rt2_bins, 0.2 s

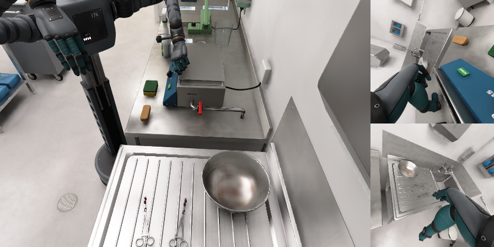R 464 -184 1319, 0 0 -100, 100 0 0, 96, tips 15 -12 123, 21 106 124, 4 106 125, -13 107 122, -28 104 102. L 394 265 1044, 46 12 -88, -54 83 -16, 22, tips 18 -21 107, 17 -73 107, 6 -44 74, -10 -40 66, -21 -39 59. Camera 1073 -333 1642, -52 46 -72, 66 75 0

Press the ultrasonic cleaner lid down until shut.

0 128 128 128 128 128 128 0 128 128 128 128 128 128 128 128 128 128 128 128 128 128 128 128 128 126 128 128 128 197 128 127 128 128 128 128 128 128 128 128 128 128 128 128 128
